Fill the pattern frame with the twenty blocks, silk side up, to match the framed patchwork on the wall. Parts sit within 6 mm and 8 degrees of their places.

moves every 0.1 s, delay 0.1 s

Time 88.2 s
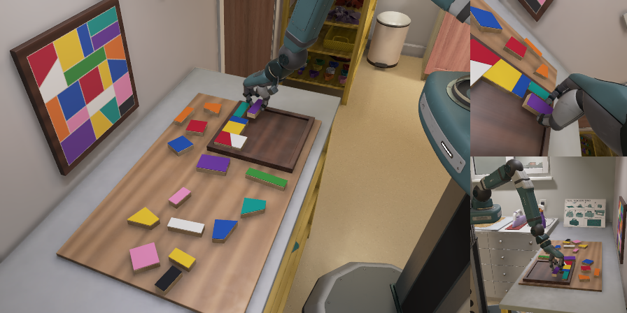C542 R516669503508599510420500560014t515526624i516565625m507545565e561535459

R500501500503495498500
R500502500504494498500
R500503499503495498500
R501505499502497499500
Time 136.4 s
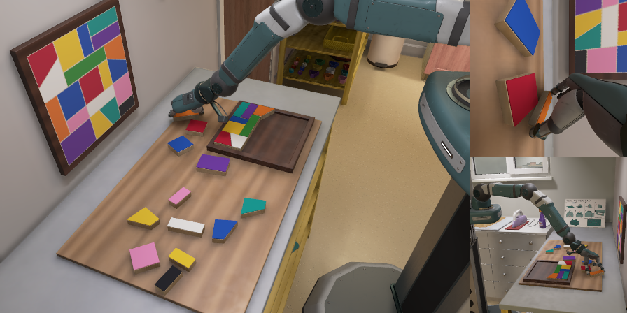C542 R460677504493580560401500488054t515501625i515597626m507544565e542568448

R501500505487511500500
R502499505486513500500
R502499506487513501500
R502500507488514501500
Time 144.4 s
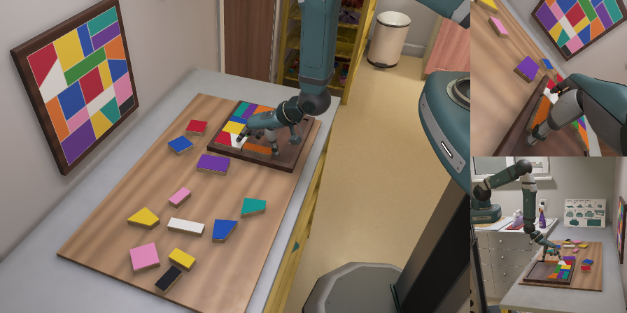C542 R515671458494598516408488537068t515490624i515603624m507543574e548534441

R502494502491512506500i500487501
R502497503487518509500i500488500
R502498504485521511500t500505499i500490500
R503500503484522512500t500508499i500490499
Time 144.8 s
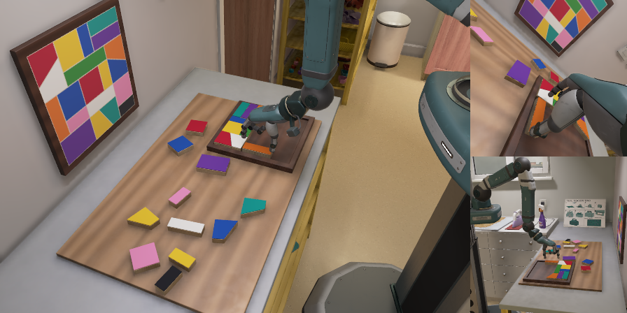C542 R515668458487599505417486554049t515503625i515590626m507543574e550532442

R503502503484522512500t500509500i500496500
R503504503484521511500t500503500i500496500
R503505503485520511500t500502500i500495500m500500499
R503505503487517510500t500502500i500498500m499500500
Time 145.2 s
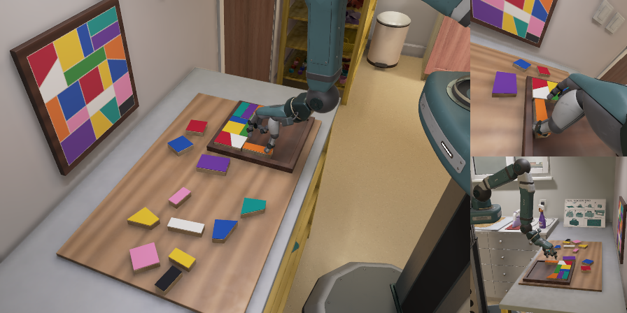C542 R516669459469594488441491581037t515511625i515582625m507543574e550534445

R503504502490514508500
R502503502493510506500t500501500i500499500
R501502501496506504500t500504500i500494500m500500498
R501502500t500501500i500498500m501500500
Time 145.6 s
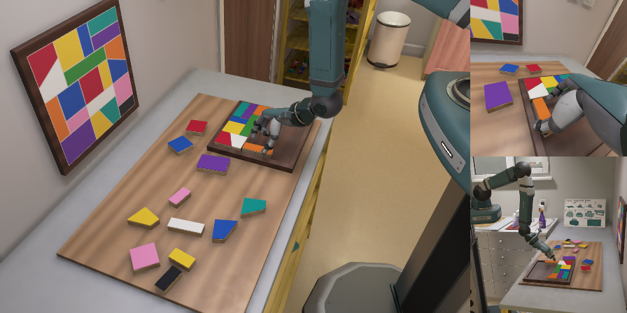C542 R516670460455587482461499592034t515512625i515580625m506543574e549538447

R501501500499501500500i500502500
hold
Rm500500501
hold
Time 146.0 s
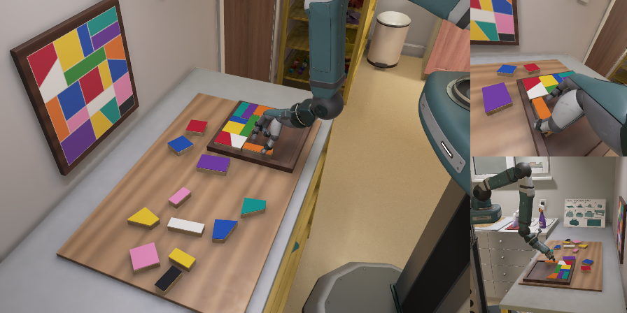C542 R516670460453586481463500593032t515514625i515579625m507543574e549539447

R500504501
R500509501t500501500i500499500
R500511501t500505499i500495499m500500499
R500510500t500501500i500499500m499500500
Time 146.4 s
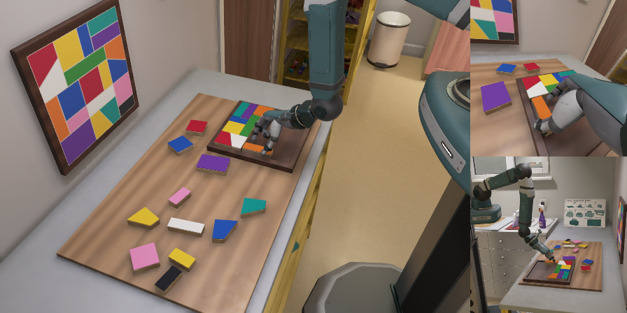C542 R516672460453586481463500593033t515513625i515580625m506543574e549541448

Rt500505500i500496500m500500499
R500502500t499500500i500501500m500500501
Rt500504500i500495500
Ri500495500
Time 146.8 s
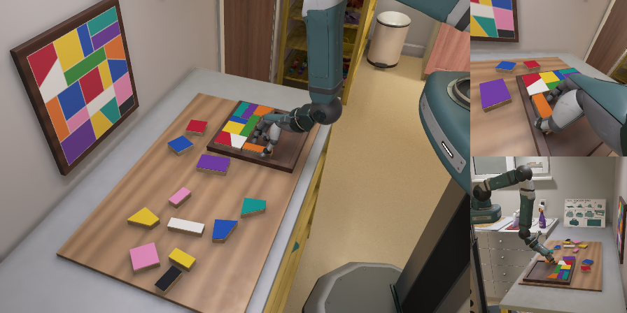C542 R516674460453586481463501593028t516517624i515576625m506543574e548543448

Rt500504500i500496500
Rt499505500i500496500
Ri500496500
Rt499500500i500496500
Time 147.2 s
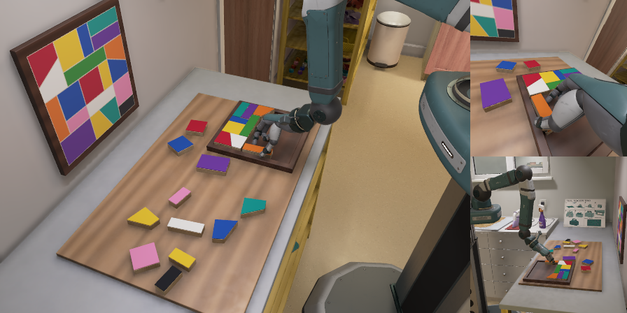C542 R516675460453586481463501593024t516519624i515572625m506543575e548543448

Rt499501500i500499500
Rt499505499i500496499m500500498
Rt499508499i500495499m500500497
Ri500494499
